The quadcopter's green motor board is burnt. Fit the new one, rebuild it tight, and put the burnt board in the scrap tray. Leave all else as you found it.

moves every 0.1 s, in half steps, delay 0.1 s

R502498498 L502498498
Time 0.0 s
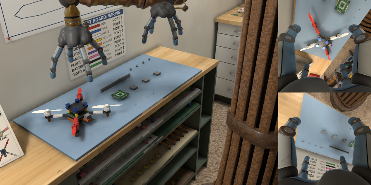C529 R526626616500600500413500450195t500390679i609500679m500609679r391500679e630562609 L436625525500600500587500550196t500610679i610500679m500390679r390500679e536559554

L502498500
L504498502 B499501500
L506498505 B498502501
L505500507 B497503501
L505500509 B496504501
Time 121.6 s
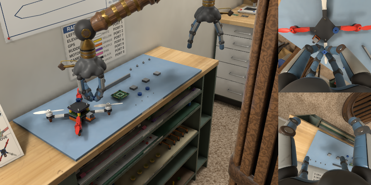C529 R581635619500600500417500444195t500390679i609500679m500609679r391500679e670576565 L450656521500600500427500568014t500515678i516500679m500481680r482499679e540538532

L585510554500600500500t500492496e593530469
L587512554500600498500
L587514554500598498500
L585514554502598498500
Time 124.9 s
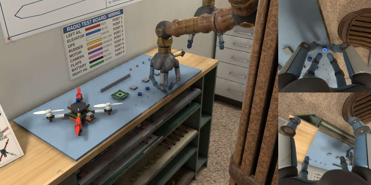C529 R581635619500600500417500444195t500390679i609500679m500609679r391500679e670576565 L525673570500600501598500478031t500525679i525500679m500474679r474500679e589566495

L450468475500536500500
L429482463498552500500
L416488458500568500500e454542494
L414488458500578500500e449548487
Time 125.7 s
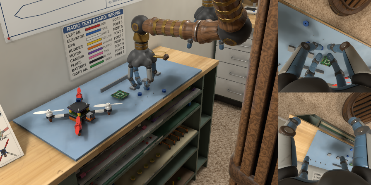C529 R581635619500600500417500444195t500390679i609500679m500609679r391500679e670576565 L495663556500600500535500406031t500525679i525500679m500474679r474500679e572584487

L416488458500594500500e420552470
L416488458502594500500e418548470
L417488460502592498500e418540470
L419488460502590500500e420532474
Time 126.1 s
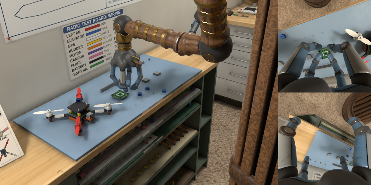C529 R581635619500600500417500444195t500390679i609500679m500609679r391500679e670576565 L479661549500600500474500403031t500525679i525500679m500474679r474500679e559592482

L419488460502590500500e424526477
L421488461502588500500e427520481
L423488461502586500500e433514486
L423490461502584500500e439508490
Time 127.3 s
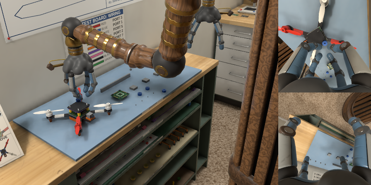C529 R581635619500600500417500444195t500390679i609500679m500609679r391500679e670576565 L433655528500600500407500537031t500525679i525500679m500474679r474500679e519600473

L481498488502512500500e459508466
L483502486502508500500e468504473
L491500493502504500500e479502486
hold
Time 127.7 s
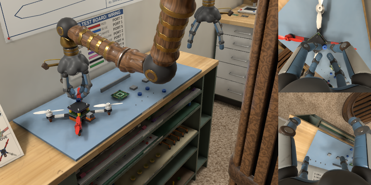C529 R581635619500600500417500444195t500390679i609500679m500609679r391500679e670576565 L429655526500600500410500544031t500525679i525500679m500474679r474500679e514601467

hold
hold
L500500496
hold
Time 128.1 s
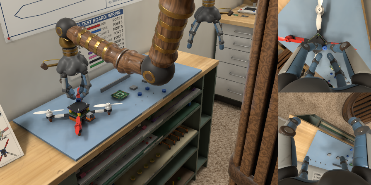C529 R581635619500600500417500444195t500390679i609500679m500609679r391500679e670576565 L429655526500600500411500545031t500525679i525500679m500474679r474500679e513602466

hold
hold
L500504498
L500512498
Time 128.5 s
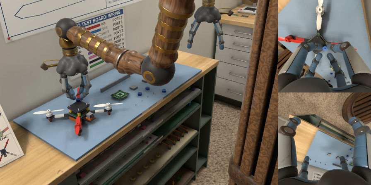C529 R581635619500600500417500444195t500390679i609500679m500609679r391500679e670576565 L429655526500600500411500545031t500525679i525500679m500474679r474500679e513602466

L500518498
L500520498t500497500i498500500m500503500r502500500
L498518498t500495500i495500500m500505500r505500500
L498514498t500495500m500505500
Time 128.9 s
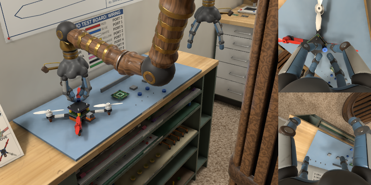C529 R581635619500600500417500444195t500390679i609500679m500609679r391500679e670576565 L429660526500600500411500545029t500524679i525500679m500475679r475500679e513602465

L500506498t500495500i495500500m500506500r505500500
Lt500495500i495500500m500506500r505500500
Lt500495500i495500500m500506500r505500500
Lt500500499i495500500m500501499r501500500
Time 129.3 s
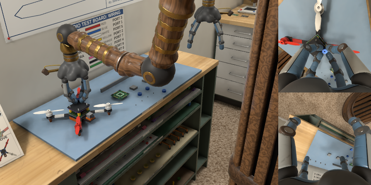C529 R581635619500600500417500444195t500390679i609500679m500609679r391500679e670576565 L429661526500600500411500545018t500519679i519500679m500481680r480500679e513602465

Lt500498499i498500499m500504498r503500499
Lt500494497i494500496m500509495r507500496
Lt500491496i490500494m500513494r512500494
Lt500490495i488500493m500514492r514500492
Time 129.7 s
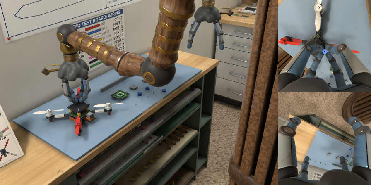C529 R581635619500600500417500444195t500390679i609500679m500609679r391500679e670576565 L429661526500600500411500545016t500518679i517500679m500482679r481500679e513602465

L500500498500494500500m500514493r513500493
L500500496500460500500
L500500496500422500500
L500500496500404500500e508492523
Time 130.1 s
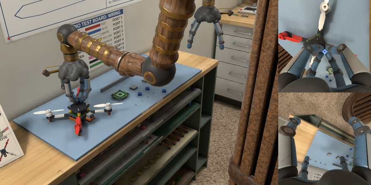C529 R581635619500600500417500444195t500390679i609500679m500609679r391500679e670576565 L429661526500600500401500516015t500517679i516501678m501483679r482498679e514602465

L500498498500400498500
L500500498500402498500m497513493r512503494
L500500496498402500500
L500498498498400500500e514492527
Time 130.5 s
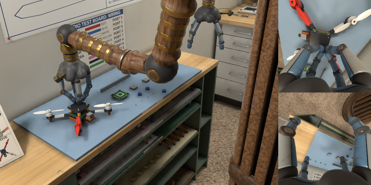C529 R581635619500600500417500444195t500390679i609500679m500609679r391500679e670576565 L429661526501600501412501452014t500517679i516501678m502483679r482499679e515601468

L500500498500398500500i489497494m497513493r512503494
L502500498500398500500
L500498498500398500500e515484536
L500500498500396498500
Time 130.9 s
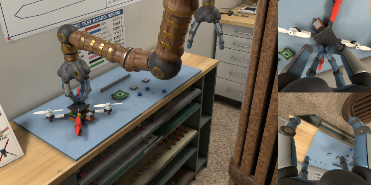C529 R581635619500600500417500444195t500390679i609500679m500609679r391500679e670576565 L429661526500600501480501402015t500517679i516500678m501483679r482499679e520599474

L500500498500396498500
L500498498498398500500e514480541
L500498498498396500500
L500500498500392500500
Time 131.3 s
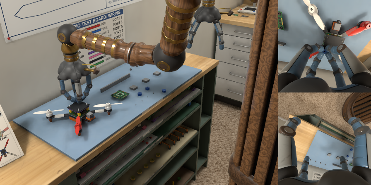C529 R581635619500600500417500444195t500390679i609500679m500609679r391500679e670576565 L429661527500600500547500412015t500517679i516500678m500483679r482499679e523597480

L500498498500392500500e515470554
L498498498500392498500
L500500498500392498500
L498498498498392500500e511460557
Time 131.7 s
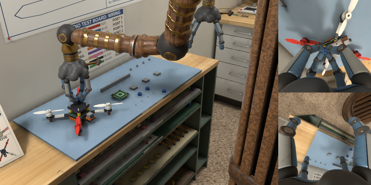C529 R581635619500600500417500444195t500390679i609500679m500609679r391500679e670576565 L429661527501600501597500475015t500517679i516500678m500483679r482499679e527591490

L498498498498392500500
L498498498498392500500i490498494m497513493r512503493
L498498496498392500500
L498500496500392500500e501450552
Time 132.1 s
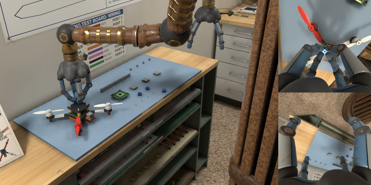C529 R581635619500600500417500444195t500390679i609500679m500609679r391500679e670576565 L429661527501600500584499554015t500517679i516500678m500483679r482500679e530582501

L498498496500392500500
L500498496498392500500
L500498496498392500500
L500498496498392500500
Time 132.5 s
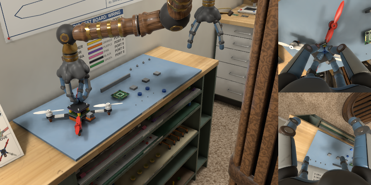C529 R581635619500600500417500444195t500390679i609500679m500609679r391500679e670576565 L429661527501600501507499600014t500517679i516500678m500483679r482500678e530569514

L500498496498394500500
L500498496498396500500e487450535
L500498496500398500500i491498496m497512494r512503494
L500498496500398500500
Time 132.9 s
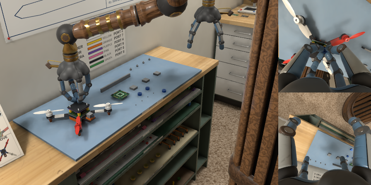C529 R581635619500600500417500444195t500390679i609500679m500609679r391500679e670576565 L429661527501600501441500580015t500517679i516500678m500483679r482500678e528561520

L500498496498396500500
L500500496498400500500t500492496i492499496m498511495r510502495
L500498498498430500500t500497498i497500498m499505498r505501498
L500498498500468500500t500501500i501500500m501500500r500500499
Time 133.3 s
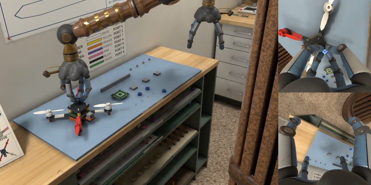C529 R581635619500600500417500444195t500390679i609500679m500609679r391500679e670576565 L429661526500600500401500515015t500517679i516500678m500483680r481500679e525551527

L500498496500492500500t500501500i501500500m500499500r499500500
Lt500501500i502500500m500498500r498500500
L498498498500500500500t500502500i502500500m500497500r498500500
Lt500505499i505500499m500495499r496500499
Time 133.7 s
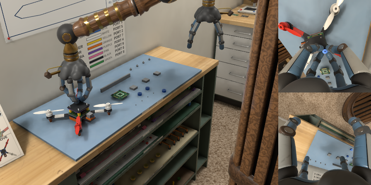C529 R581635619500600500417500444195t500390679i609500679m500609679r391500679e670576565 L429661526500600500401500511020t500520680i518500678m500481680r479500679e525550527

Li504500500m500495499
Li504500501r498500500
L500500496500510500500m500498500
L500500496500548500500e501514492
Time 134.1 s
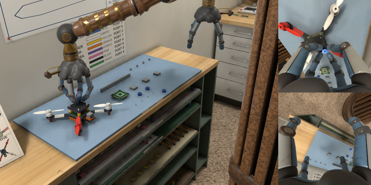C529 R581635619500600500417500444195t500390679i609500679m500609679r391500679e670576565 L429661526500600500401500512028t500524679i523500678m500476679r476500679e525550527

L500500498500586500500
L500500498500600500500
L500500496502602500500
L500500496502604500500
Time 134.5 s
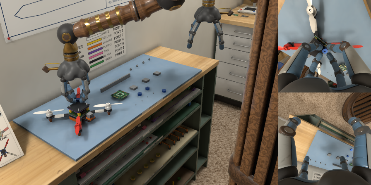C529 R581635619500600500417500444195t500390679i609500679m500609679r391500679e670576565 L429661527500600500426500568029t500524679i523500679m500476679r476500679e527556523

L498500496502604500500
L500500498502602500500
L500500498502602500500e501542468
L500500496500604500500
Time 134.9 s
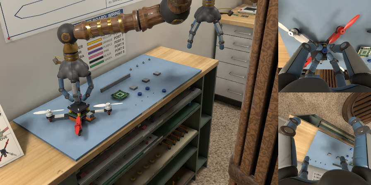C529 R581635619500600500417500444195t500390679i609500679m500609679r391500679e670576565 L429661527500600500496500600029t500524679i523500679m500476679r476500679e530567516

L500500496500606500500
L498502496502608498500
L498500498502608498500e488542457
L498500496502608500500
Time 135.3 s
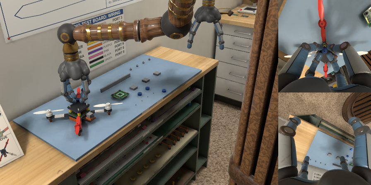C529 R581635619500600500417500444195t500390679i609500679m500609679r391500679e670576565 L429661527500600500577500563029t500524679i523500679m500476679r476500679e530580504

L498500498502608500500
L498502496502608498500e482538454
L500500496502608498500
L500500498502606500500
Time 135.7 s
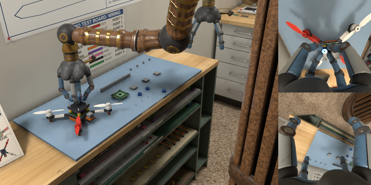C529 R581635619500600500417500444195t500390679i609500679m500609679r391500679e670576565 L429661527500600500600500496029t500524679i523500679m500476679r476500679e529587496

L498500498502606500500e478528456
L498500496502608500500
L500500496502608500500
L500500496500608500500e477518466
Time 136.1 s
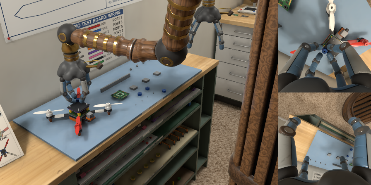C529 R581635619500600500417500444195t500390679i609500679m500609679r391500679e670576565 L429661527500600500557500418029t500524679i523500679m500476679r476500679e524596482

L500500498500608500500
L498498498502606498500
L498500496502604498500e480510476
L498500496502602500500
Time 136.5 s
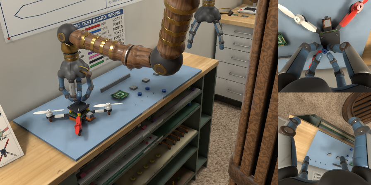C529 R581635619500600500417500444195t500390679i609500679m500609679r391500679e670576565 L429661527500600500489500401029t500524679i523500679m500476679r476500679e520598476

L500498498502602500500
L500498496502604500500
L500500496502604500500e487504487
L498500496502602500500
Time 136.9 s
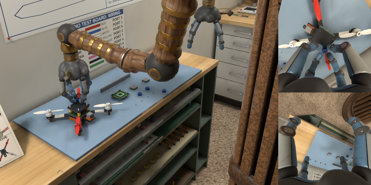C529 R581635619500600500417500444195t500390679i609500679m500609679r391500679e670576565 L429661527500600500422500438029t500524679i523500679m500476679r476500679e516601470

L500498498502600500500
L500500496500598500500
L500500498500598500500
L498500498502590500500t500498500i497500500m500503500r503500500e490500495
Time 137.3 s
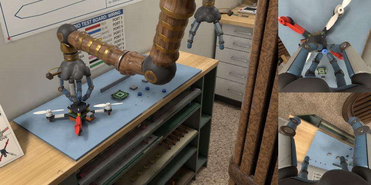C529 R581635619500600500417500444195t500390679i609500679m500609679r391500679e670576565 L429661527501600500402501519029t500524679i523500679m500476679r476500679e513602466

L498498496502558500500t500495500i495500500m500505500r505500500
L500498498502526500500i495500500r505500500
Lt500495500i494500500m500505500r505500500
Lt500495500i494500500m500505500r506500500
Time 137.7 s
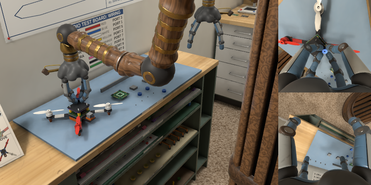C529 R581635619500600500417500444195t500390679i609500679m500609679r391500679e670576565 L429661527501600500411500545020t500520679i519500679m500480679r480500679e513602465

Lt500501500i499500499m500505500r501500499
Lt500498498i494500496m500504497r505500497
Lt500494496i490500494m500508494r510500494
Lt500491496i486500493m500511493r513500493
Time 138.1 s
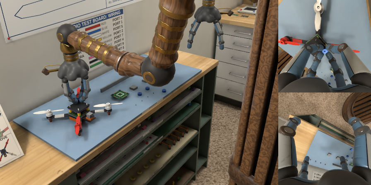C529 R581635619500600500417500444195t500390679i609500679m500609679r391500679e670576565 L429661527501600500411500545017t500519679i518500679m500482679r482500679e513602465

L500498498500494500500t500492496
L500498498500458500500
L500498498500420500500
L500498498500404500500
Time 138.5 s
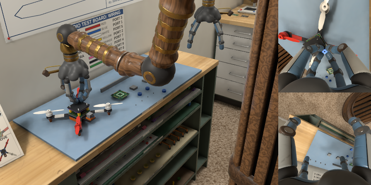C529 R581635619500600500417500444195t500390679i609500679m500609679r391500679e670576565 L429661527500600500403500524016t500518678i517500679m500482678r482500679e513602465

L500498498500402500500e512492525
L502500498500402500500
L502500498500402500500
L500498498498400498500
